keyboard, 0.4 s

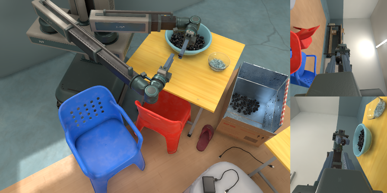R 144 886 807, 43 0 90, 0 100 0, 26. L 196 899 844, -37 5 -93, 5 -100 -8, 17. Camera 1693, 1 84 55, 100 -2 0

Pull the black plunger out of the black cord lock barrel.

R> d12 f1 w31 q2 L> r9 w1 k3 e1 l3 x8
